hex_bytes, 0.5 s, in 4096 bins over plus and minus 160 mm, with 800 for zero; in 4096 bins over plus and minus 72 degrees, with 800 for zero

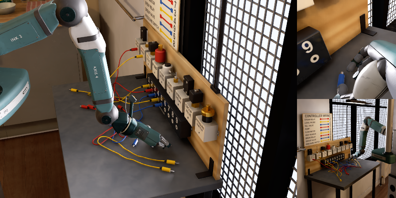R 46 780 1066, 47 65 59, 70 14 -70, 17, tips 16 24 106, 17 69 107, 7 43 74. Base. Camera 808, 0 50 87, 100 0 0

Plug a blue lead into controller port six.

7588089017F97FE7BAD20800800800800800800800800800800800800
